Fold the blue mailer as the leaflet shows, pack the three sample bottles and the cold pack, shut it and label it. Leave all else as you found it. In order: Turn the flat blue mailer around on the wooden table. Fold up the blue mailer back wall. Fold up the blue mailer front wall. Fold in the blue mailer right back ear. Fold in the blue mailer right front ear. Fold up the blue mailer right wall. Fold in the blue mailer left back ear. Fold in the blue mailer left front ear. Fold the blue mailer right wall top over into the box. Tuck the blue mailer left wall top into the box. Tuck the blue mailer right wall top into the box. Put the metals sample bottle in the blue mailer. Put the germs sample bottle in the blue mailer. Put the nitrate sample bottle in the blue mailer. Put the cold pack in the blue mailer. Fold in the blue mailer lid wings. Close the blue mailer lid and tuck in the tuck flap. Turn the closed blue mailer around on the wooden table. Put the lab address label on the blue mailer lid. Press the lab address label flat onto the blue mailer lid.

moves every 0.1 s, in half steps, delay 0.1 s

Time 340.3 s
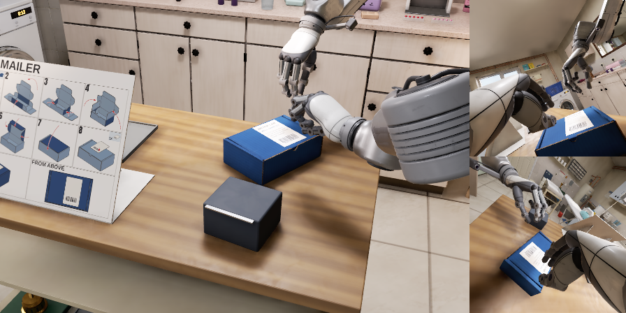C530 R546613525496600496436494423024t515531634i525570636m507570635r489544571e633518560 L544614483461564566551575457018t516466635i526433636m506432635r489457571e562556364

R540450508t499494500i500506500m500506500 L521456473t499506500i500494500m500494500
R553444507t499491500i500509500m500509500 L530452465t499509499i500491500m500491500
R557450509t498490500i500510500m500510500 L531458461t498510499i500490500m500490500
R560458512 L530464459t498510500i500490500m500490500
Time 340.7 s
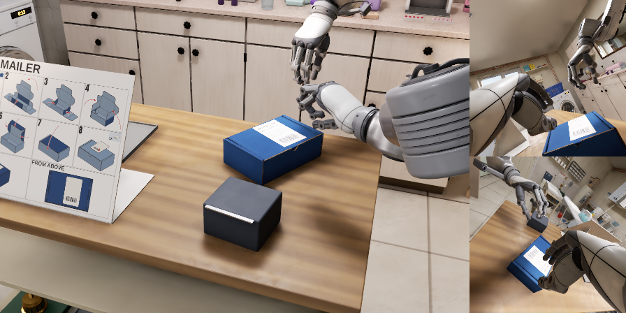C530 R556602527496600496436494423042t514522634i525580636m507580635r489544571e643508565 L550604475461564566551575457036t514475634i526423636m506423635r489457571e560550356

R564464513 L532468459t499507500i500493500
R566464513 L534468456
R562466512 L532470459
R538478504 L521484475
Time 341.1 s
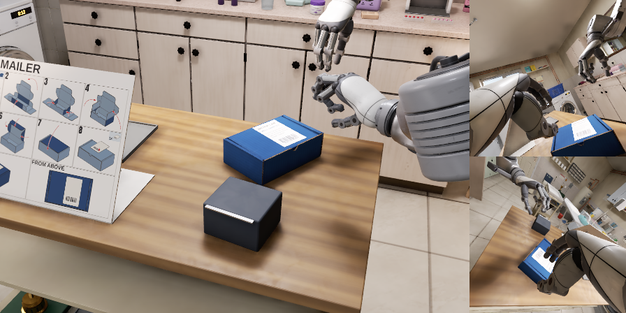C530 R569594530496600496436494423049t513518634i525583636m507583635r489544571e656500570 L557597466461564566551575457049t513482634i526417636m506416635r489457571e560545348

hold
R500504500 L500502500
hold
hold
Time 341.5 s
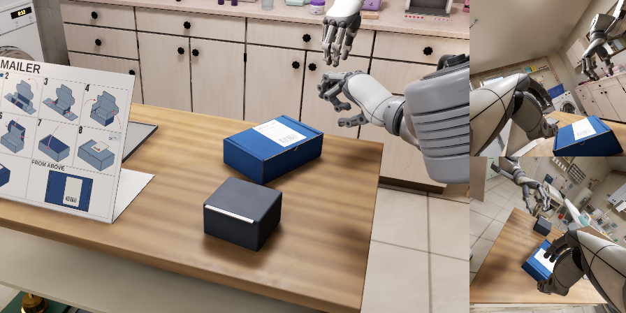C530 R571593531496600496436494423049t513518634i525583636m507583635r489544571e657500570 L557596466461564566551575457049t513482634i526417636m506416635r489457571e560545347

hold
R502498500 L504500497
R502498500 L505500497
L505500497
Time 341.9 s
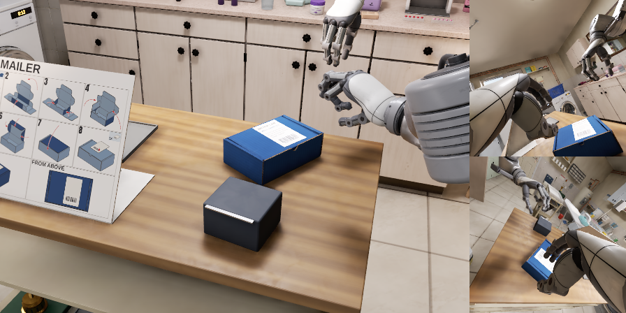C530 R571593531496600496436494423049t513518634i525583636m507583635r489544571e658499570 L558596465461564566551575457049t513482634i526417636m506416635r489457571e560545347

L504500497
hold
hold
hold
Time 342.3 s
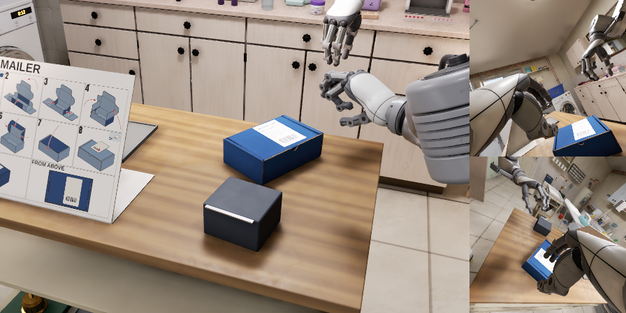C530 R571593531496600496436494423049t513518634i525583636m507583635r489544571e658499570 L558596465461564566551575457049t513482634i526417636m506416635r489457571e560545347

hold
hold
hold
hold
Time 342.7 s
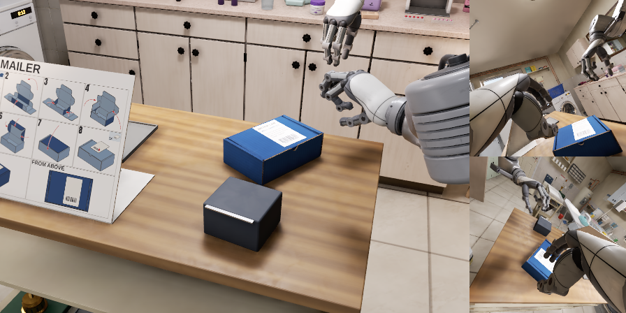C530 R571593531496600496436494423049t513518634i525583636m507583635r489544571e658499570 L558596465461564566551575457049t513482634i526417636m506416635r489457571e560545347

done
